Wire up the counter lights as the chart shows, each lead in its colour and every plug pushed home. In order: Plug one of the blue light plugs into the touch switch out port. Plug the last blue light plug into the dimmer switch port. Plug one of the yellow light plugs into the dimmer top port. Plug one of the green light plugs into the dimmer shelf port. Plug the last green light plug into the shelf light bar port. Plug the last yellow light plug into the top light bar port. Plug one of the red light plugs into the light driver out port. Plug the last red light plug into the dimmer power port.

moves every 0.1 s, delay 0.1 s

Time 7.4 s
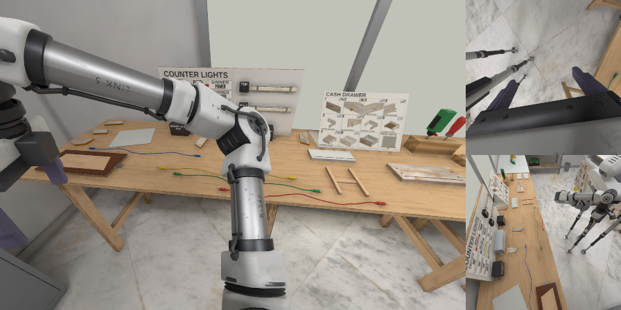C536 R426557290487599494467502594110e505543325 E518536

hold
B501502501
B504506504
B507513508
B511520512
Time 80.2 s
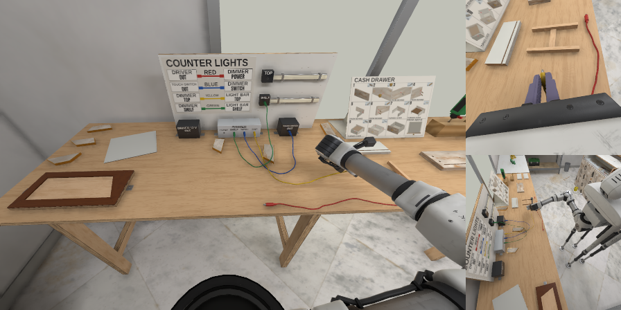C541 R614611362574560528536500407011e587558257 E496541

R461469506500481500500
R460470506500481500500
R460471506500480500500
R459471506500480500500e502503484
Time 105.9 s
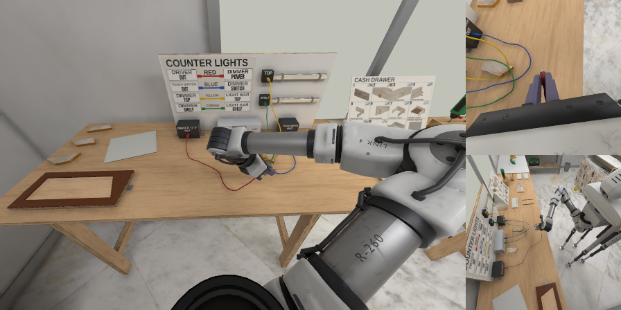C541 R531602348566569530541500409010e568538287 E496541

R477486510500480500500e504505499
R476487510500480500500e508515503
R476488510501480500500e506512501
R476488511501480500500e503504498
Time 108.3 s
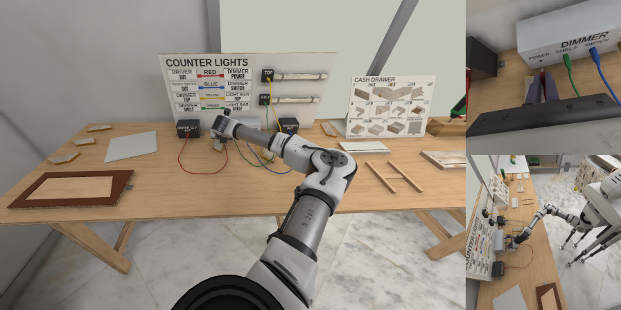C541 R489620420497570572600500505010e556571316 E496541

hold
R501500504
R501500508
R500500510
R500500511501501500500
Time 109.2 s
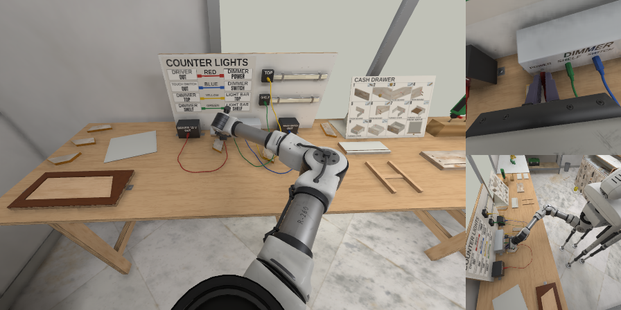C541 R489620426497569572600500504011e553572318 E496541

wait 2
R501500503
R501500505
R501500507
R501500508
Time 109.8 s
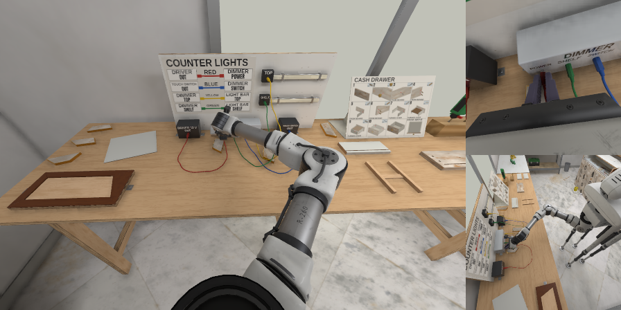C541 R489620427497570572600500504011e552572319 E496541

R501500509
R501500510
R501500508501500500500
hold
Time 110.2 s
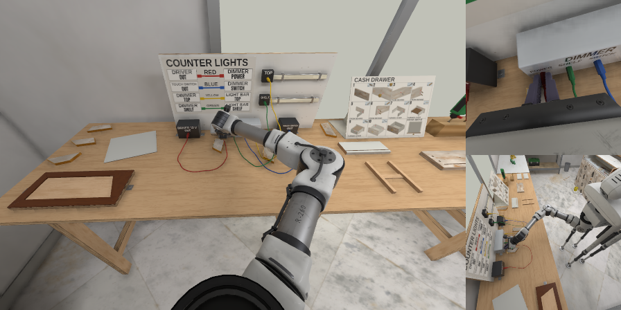C541 R489620428497570571600500504011e551572320 E496541

hold
R501500503
R501500499
hold
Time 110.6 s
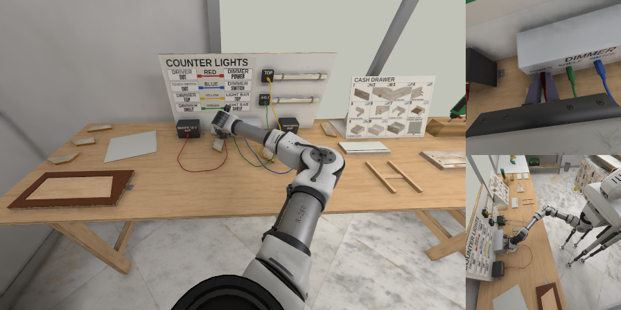C541 R489620427497570572600500504011e552572319 E496541

hold
R501500500500500500515
hold
hold
hold
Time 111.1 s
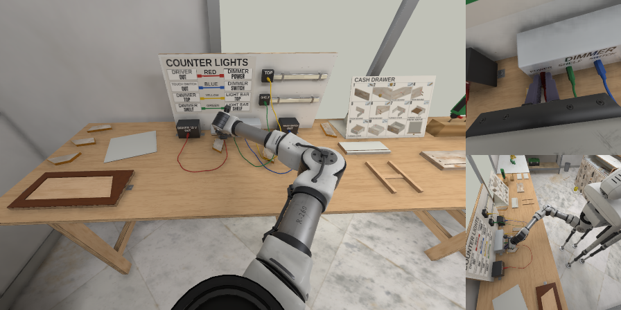C541 R489620427497569572600500504025e552573319 E496541

R499500500
hold
hold
hold
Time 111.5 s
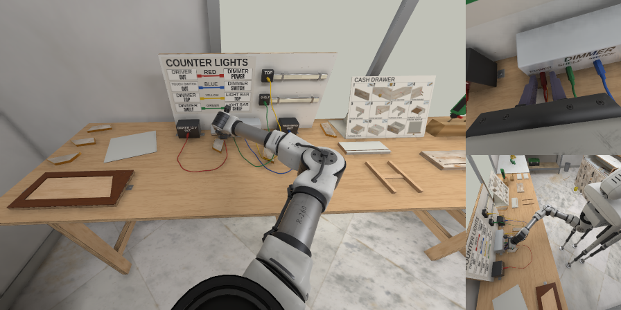C541 R489620427497569572600500504026e552572319 E496541

R500496494
R500492486
R501486476
R501482469500500500511
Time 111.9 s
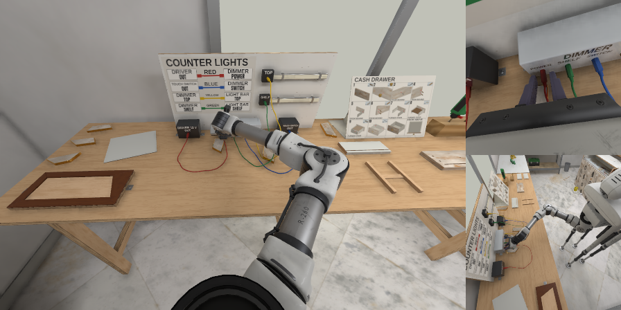C541 R489617422497569572600500504026e555570316 E496541

R501479462
R501477457500500500540e520480478
R502476454500500500540
R502476453500500500539
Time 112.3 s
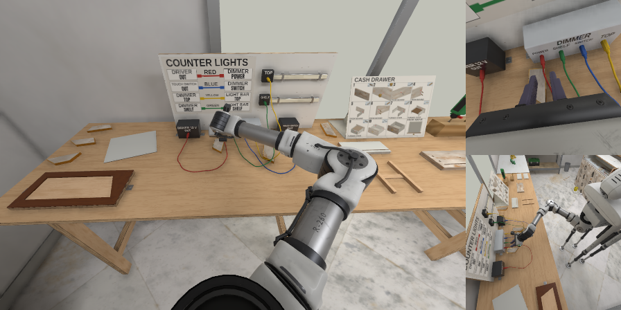C541 R490608404497568573600500504045e563563307 E496541

R502477452
R502477452500500500500
R501477452501500500500
R501478454e513482473
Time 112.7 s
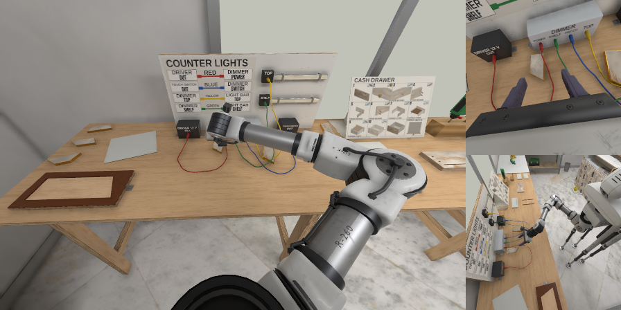C541 R490599387497568573600500504070e571557296 E496541

R501480458
R502483464500500500500
R501488473
R501491482
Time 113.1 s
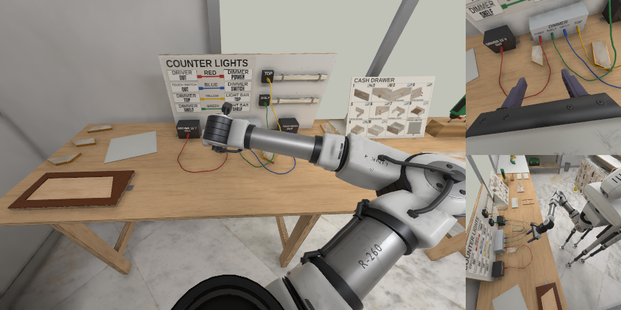C541 R491591369497567574600500504070e575552287 E496541

R500495491500500500500
hold
hold
hold
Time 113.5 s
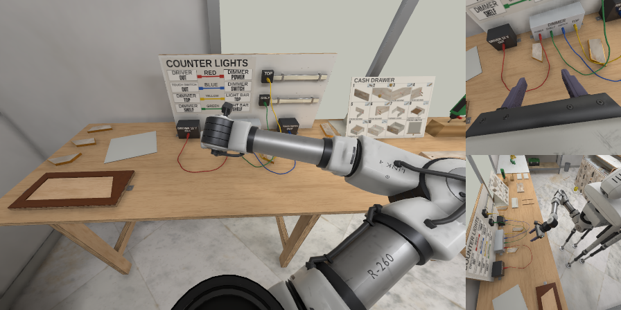C541 R491590367497567574600500504070e575551286 E496541

hold
hold
hold
hold
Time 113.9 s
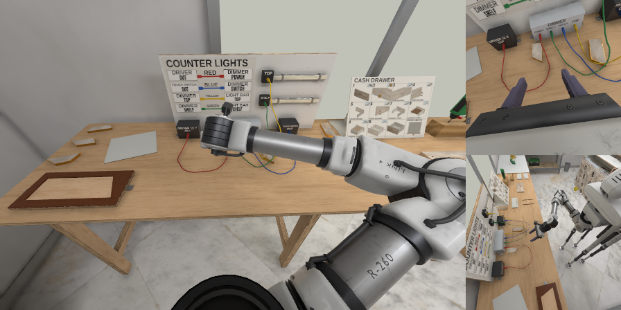C541 R491590367497567574600500504070e575551286 E496541

hold
hold
hold
hold
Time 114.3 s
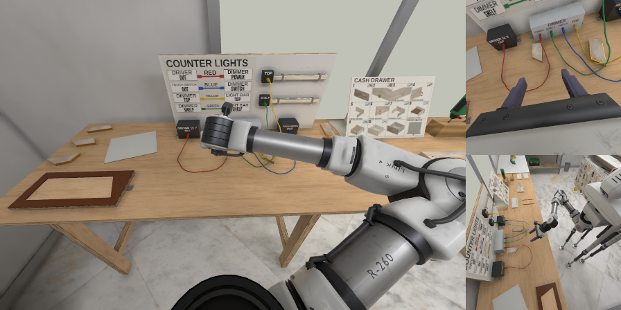C541 R491590367497567574600500504070e575551286 E496541

done
